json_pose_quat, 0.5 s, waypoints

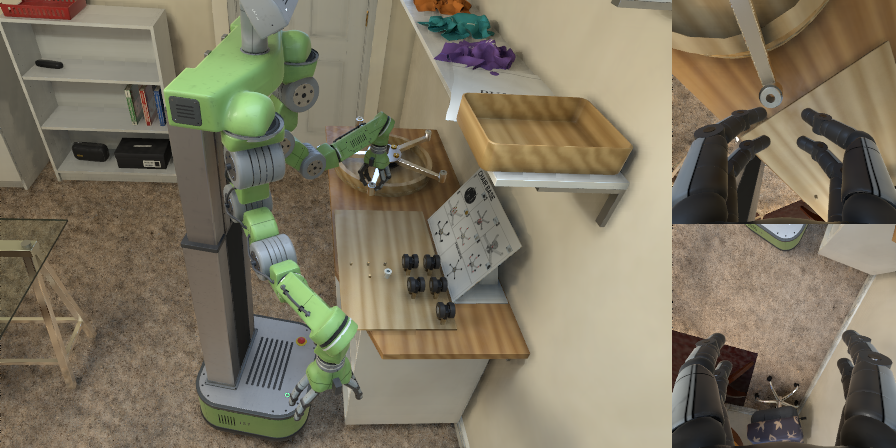R 326 -511 975, 0 0 -100, 86 52 0, 126, tips 18 -74 147, 18 74 147, -18 74 147, -18 -74 147. L 344 440 910, 0 0 -100, 91 -41 0, 37, tips 19 26 146, 18 -27 146, -18 -24 145, -18 24 146. Base. Camera 369 -1067 1978, -8 75 -65, 98 16 7
{"right": {"position": [0.326, -0.511, 0.975], "rotation": [0.001, -0.491, -0.871, 0.001], "gripper": 0.126, "thumb": [0.018, -0.074, 0.147], "index": [0.018, 0.074, 0.147], "middle": [-0.018, 0.074, 0.147], "ring": [-0.018, -0.074, 0.147]}, "left": {"position": [0.344, 0.440, 0.910], "rotation": [0.002, 0.840, 0.543, -0.001], "gripper": 0.037, "thumb": [0.019, 0.026, 0.146], "index": [0.018, -0.027, 0.146], "middle": [-0.018, -0.024, 0.145], "ring": [-0.018, 0.024, 0.146]}, "base": [0.000, 0.000, 0.000]}

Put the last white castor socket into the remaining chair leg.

{"right": {"position": [0.326, -0.512, 0.975], "rotation": [0.001, -0.491, -0.871, 0.000]}, "left": {"position": [0.417, 0.273, 0.903], "rotation": [0.002, 0.965, 0.261, -0.005], "index": [0.018, -0.026, 0.146], "middle": [-0.018, -0.026, 0.147], "ring": [-0.018, 0.026, 0.147]}}
